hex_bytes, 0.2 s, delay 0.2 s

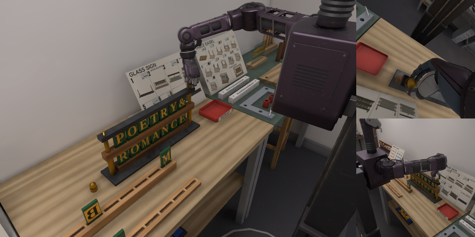R 46 490 969, -22 91 34, 49 41 -77, 23, tips 13 19 104, 20 56 106, 5 55 106, -8 34 55, -18 32 50. Base. Camera 729, -1 58 82, 100 1 0

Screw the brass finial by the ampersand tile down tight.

8008008007F5A26CB3EED80D8717D37FA7DE7F68017CB7E78008007F38077FD7F4800800800
